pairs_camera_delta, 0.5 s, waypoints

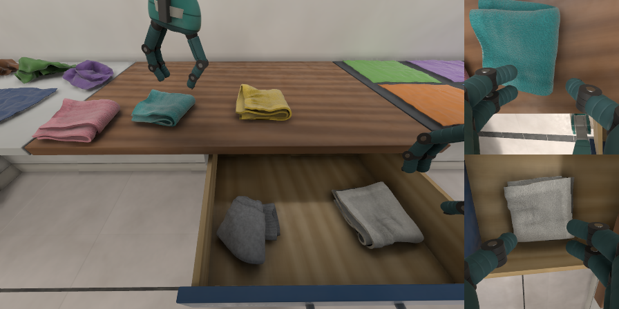R 304 44 244, -1 59 81, -8 -81 58, 48, tips 0 -33 145, 12 32 146, -12 32 146. L -122 -172 361, -22 65 73, 94 33 -1, 47, tips 0 33 145, 12 -32 146, -12 -32 146. Base. Head 0 45. Camera 1036, 0 -71 -71

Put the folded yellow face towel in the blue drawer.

R: position x=-32 y=-67 z=-8 rotation rx=+0.6 ry=-12.4 rz=-11.8 grip=+1 thumb thumb_x=+0 thumb_y=+0 thumb_z=+0 index index_x=+0 index_y=+0 index_z=+0 middle middle_x=+0 middle_y=+0 middle_z=+0 | L: position x=-1 y=+4 z=+6 rotation rx=-0.1 ry=-0.1 rz=-0.1 grip=-1 thumb thumb_x=+0 thumb_y=-1 thumb_z=+0 index index_x=+0 index_y=-1 index_z=+0 middle middle_x=+0 middle_y=+0 middle_z=+0 | base forward=+0 left=+0 turn_left=+0.0
